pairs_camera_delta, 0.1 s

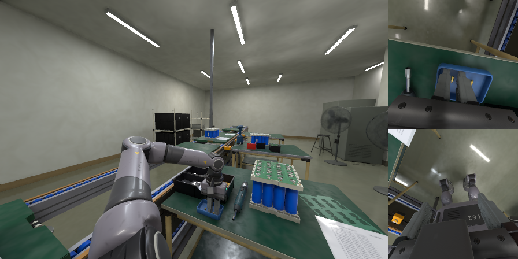R 263 47 16, 0 99 11, 30 10 -95, 94. L 79 333 529, -1 100 9, -88 -5 46, 16. Camera 408, 0 -99 -11

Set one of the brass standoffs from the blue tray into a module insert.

R: position x=+0 y=+0 z=+0 | L: position x=+0 y=+5 z=+2
